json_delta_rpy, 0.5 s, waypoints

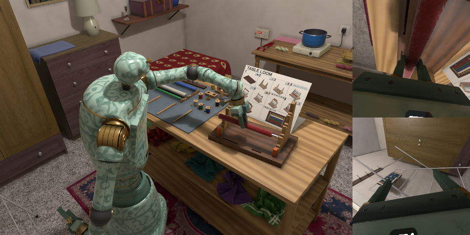R -229 -271 668, -80 45 40, -14 51 -85, 110. L 667 129 923, 28 -18 -94, 53 85 -1, 29. Base. Camera 496 -1043 1767, -13 82 -56, 99 11 -7

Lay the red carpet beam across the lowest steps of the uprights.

{"right": {"position": {"x": 0.2, "y": 0.5, "z": 0.3}, "rotation": {"roll": 0.2, "pitch": -0.4, "yaw": 0.0}}, "left": {"position": {"x": 23.3, "y": -7.5, "z": -37.8}, "rotation": {"roll": -0.1, "pitch": -1.0, "yaw": 0.5}, "grip": 0.00}, "base": {"forward": -0.1, "left": -0.1, "turn_left": 0.0}}
